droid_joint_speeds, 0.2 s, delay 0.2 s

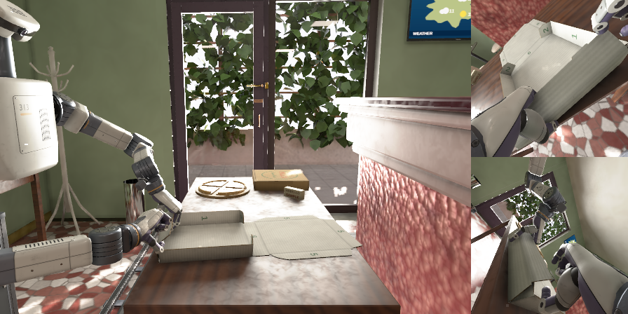R joints 15 40 -39 100 122 -29 -107, 505 -62 900, 51 57 -64, 1 75 67, 31, tips 15 14 107, 16 77 108, 6 44 74, -10 40 66, -21 39 60. L joints 51 39 -81 112 32 -79 75, 466 108 840, -19 -1 -98, -98 0 19, 0, tips 17 -33 123, 20 -48 124, 5 -46 123, -12 -49 121, -27 -51 109. Torso joints 751. Base. Camera 718 -921 1282, -1 98 -18, 100 1 -1

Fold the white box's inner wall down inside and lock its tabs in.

[-0.09, -0.20, 0.20, -0.34, 0.17, -0.47, -0.52, 0.70, 0.001, 0.005, 0.000, 0.000, 0.000, 0.000, 0.000, 0.000, 0.000, 0.000, 0.000, 0.000, 0.000, 0.000, 0.000, 0.00, 0.00, 0.00, 0.00, 0.00, 0.00, 0.00, 1.00, 0.000, 0.000, 0.000, 0.000, 0.000, 0.000, 0.000, 0.000, 0.000, -0.002, -0.004, 0.005, 0.000, 0.000, 0.000, 0.000, 0.000, 0.000, 0.00]
